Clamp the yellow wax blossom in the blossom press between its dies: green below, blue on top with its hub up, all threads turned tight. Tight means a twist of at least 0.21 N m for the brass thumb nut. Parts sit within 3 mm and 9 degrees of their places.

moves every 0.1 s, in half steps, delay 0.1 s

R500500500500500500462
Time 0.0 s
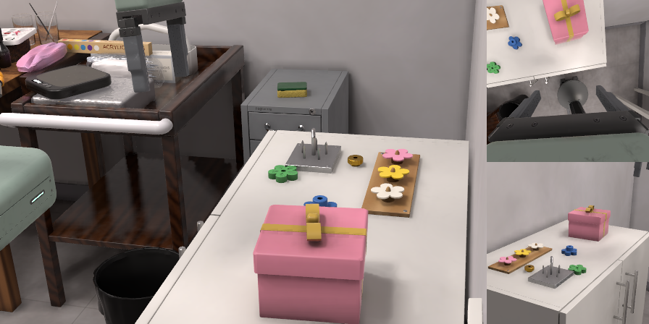C524 R469581492508598484465488407110e383485491

R505506507500498497500
R512516520498494496500
R526534540499486492500
R544552563499478483500
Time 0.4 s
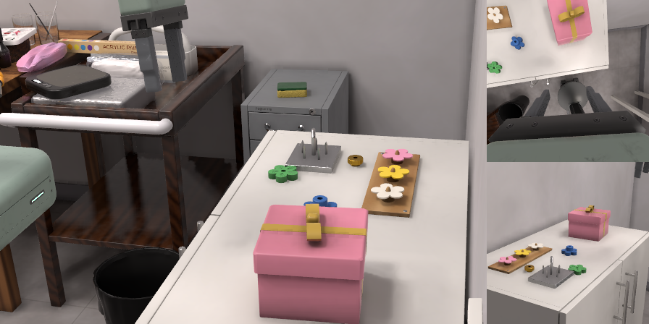C524 R471583495511598484468488406072e384485492

R552562578498470477500
R556566586499462473500
R557566587502458470500
R559566589504456470500
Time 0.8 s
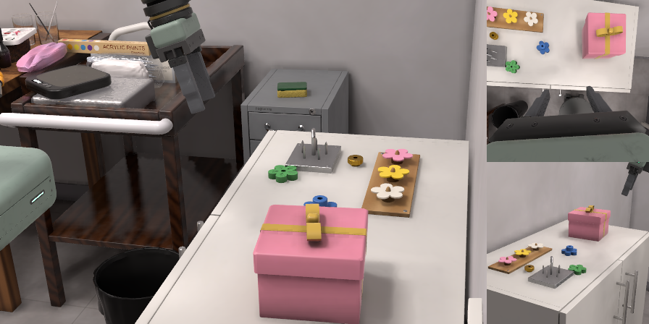C524 R481595510528595486486490401072e395486497

R548554574506464474500
R529536553505474481500
R520524538504480485500
R523522532505484488500
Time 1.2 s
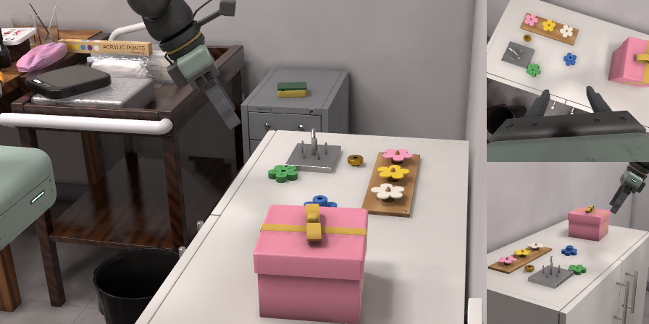C524 R492608527548588501513493401072e406489504

R521524531505484488500
R519526534506484490500
R519528540506482490500e503530596
R526528540506480487500e506538599
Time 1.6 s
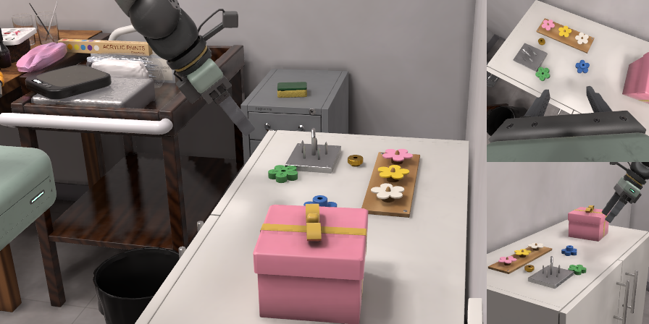C524 R496614535554583511525496403072e409493517

R528526542506480487500e511544590
R528532544507480485500e520550582
R537550562511472481500e539572590
R545566577515464479500e558598596
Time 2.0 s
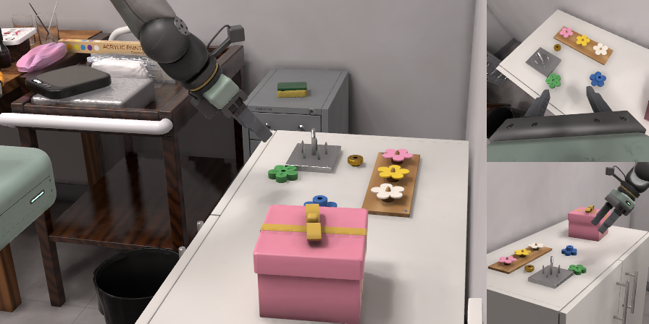C524 R502621545560576525541498409072e412502537

R546574576515466482500
R542574564513474485500
R529562543509484492500
R518544523
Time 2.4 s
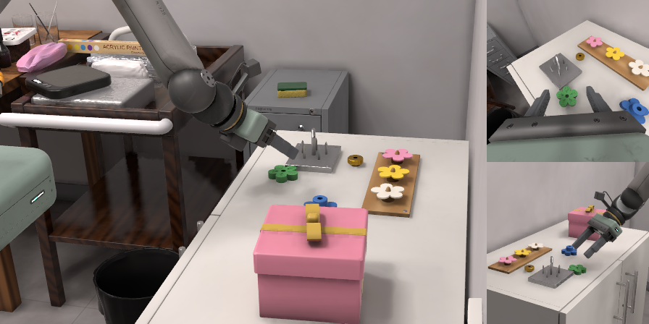C524 R512637560561565545560499420072e425524554

R508520506
R502506504
hold
hold
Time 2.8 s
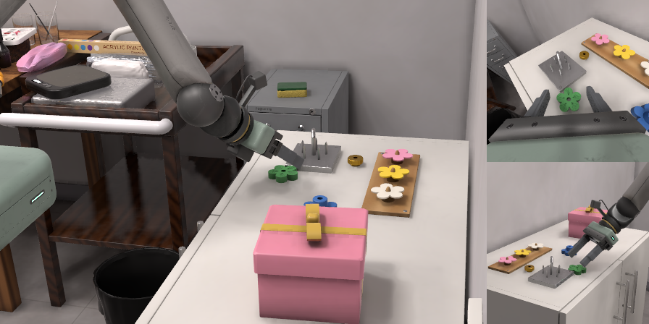C524 R513641562560564547561500421072e429530557

R505516504500500500493
R509532508
R506534505498498499500
R502526501
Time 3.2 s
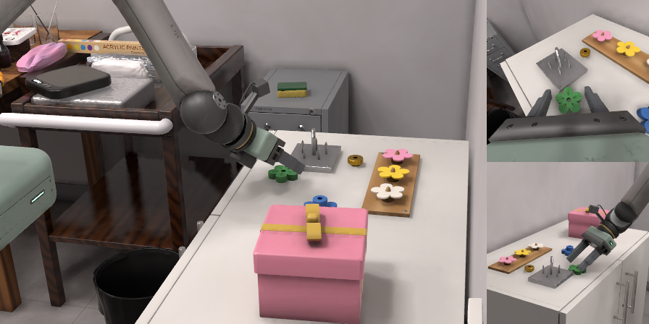C524 R515644563560564547561500421065e430534558

R500514500
R500506500
hold
hold
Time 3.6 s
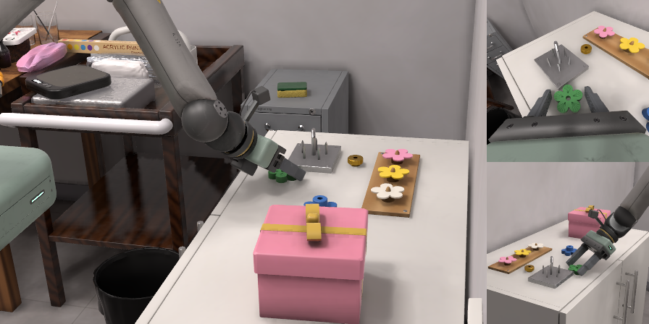C524 R515648563560564547562500421065e431537559

R500500500500500500477
hold
hold
hold
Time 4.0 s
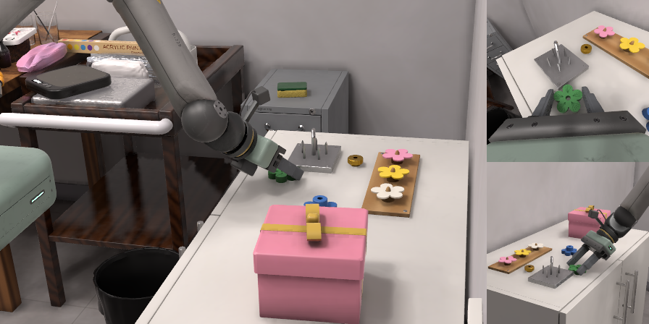C524 R515648563560564547562500421055e431537559

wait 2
R500480500
R502456501
R505430507
R514414517
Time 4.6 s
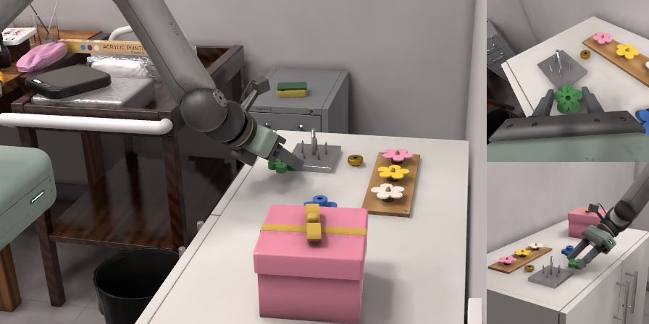C524 R515643563561564547562500421055e430533558

R533420535500502500500
R551444554
R561476564
R557498563
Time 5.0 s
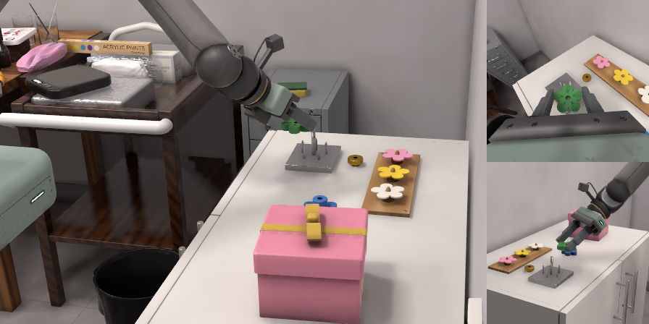C524 R524626573561564547561499421055e426522552

R538514542
R514522517
R503516503
hold
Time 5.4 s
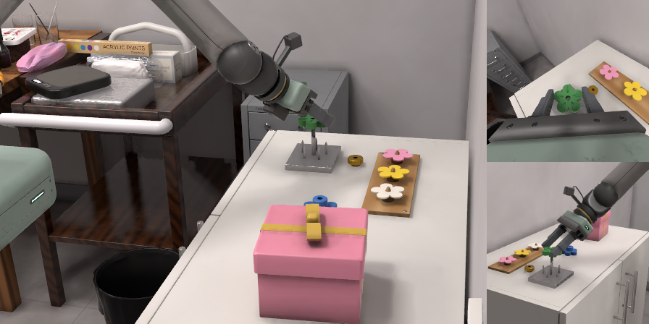C524 R530629580561564546561499421055e430528553

hold
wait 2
R500504500
R500508500
R500510500
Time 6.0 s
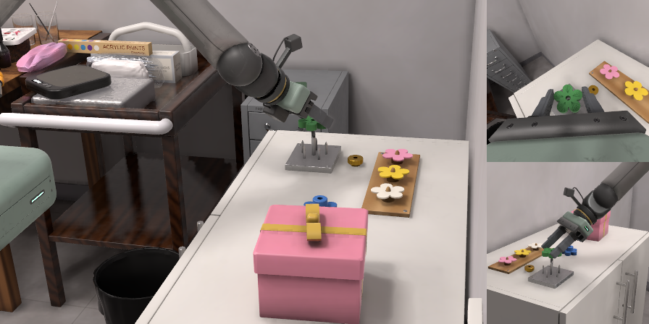C524 R530630580561564547561500421055e430529554

R498510499
R498510499
R500510500
R502510501
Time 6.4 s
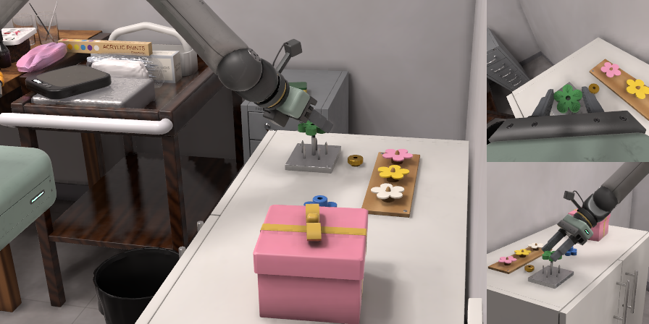C524 R530632580561564547561499421055e431530555

R500512500
R500512500
R500512500
R500510500
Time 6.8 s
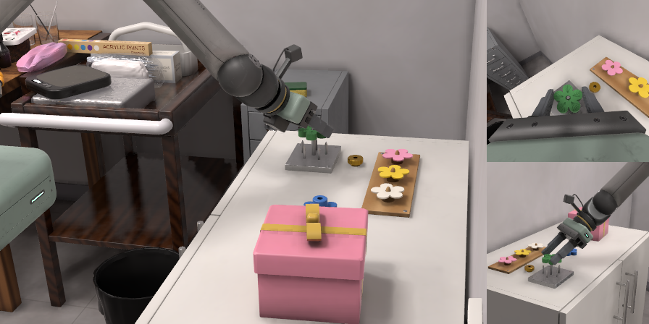C524 R530635580561564547561500421055e432532556

R500510500
R500510500
R500512500
R498512499
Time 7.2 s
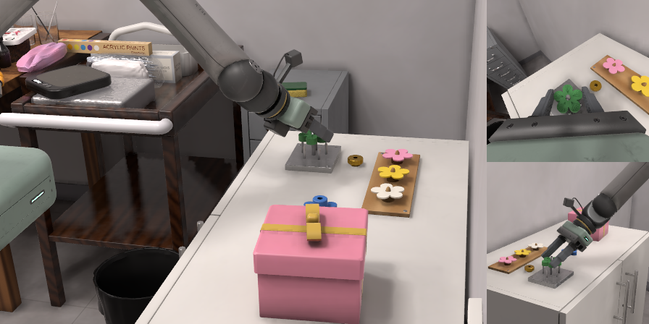C524 R530637580561564547561500421055e432534556

R498512499
R500510500
R502510501
R500512500
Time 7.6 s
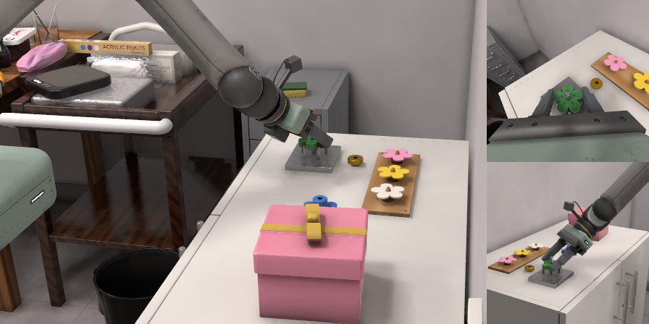C524 R530640580561564547561499421055e433536557

R500512500
R500510500
R500510500
R500510500
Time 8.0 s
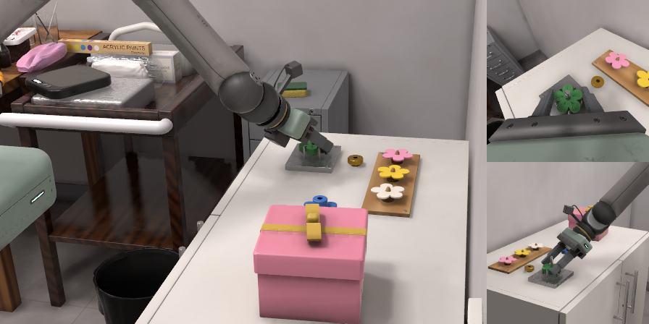C524 R530642580561564547561500421055e433538558

R500510500
R500510500
R500508500
hold
